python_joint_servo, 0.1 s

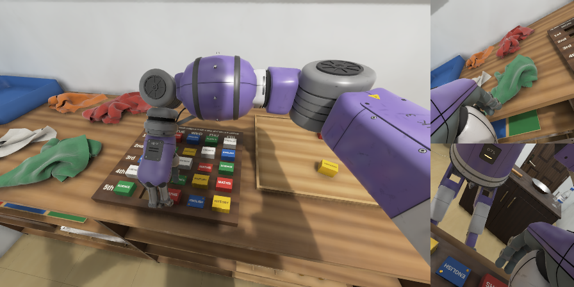R joints 123 13 -94 87 127 -84 -88, 399 56 871, 0 -1 -100, -93 36 -1, 42, tips 14 18 125, 24 75 126, 6 75 125, -10 41 62. L joints 7 57 78 124 84 -107 2, 300 474 993, 0 0 -100, -100 0 0, 96, tips 15 12 123, 21 -106 124, 4 -106 125, -13 -107 122. Torso joints 324. Base. Head -10 44. Camera 194 -14 1208, 70 -13 -70, -18 -98 0
right.servo_j([2.147, 0.225, -1.635, 1.516, 2.210, -1.474, -1.534])
right.gripper.move(0.042)
right.move_thumb(0.014, 0.018, 0.125)
right.move_index(0.024, 0.075, 0.126)
right.move_middle(0.006, 0.075, 0.125)
right.move_ring(-0.010, 0.041, 0.062)
left.servo_j([0.123, 0.995, 1.370, 2.172, 1.472, -1.874, 0.038])
left.gripper.move(0.096)
left.move_thumb(0.015, 0.012, 0.123)
left.move_index(0.021, -0.106, 0.124)
left.move_middle(0.004, -0.106, 0.125)
left.move_ring(-0.013, -0.107, 0.122)
torso.move(0.324)
base.move(0.000, 0.000, 0.000)
head.move(-0.179, 0.774)

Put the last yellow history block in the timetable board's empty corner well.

right.servo_j([2.162, 0.345, -1.626, 1.602, 2.224, -1.490, -1.532])
right.move_thumb(0.015, 0.018, 0.125)
right.move_index(0.023, 0.075, 0.126)
right.move_ring(-0.010, 0.040, 0.065)
left.servo_j([0.122, 0.993, 1.367, 2.175, 1.471, -1.872, 0.038])
torso.move(0.325)
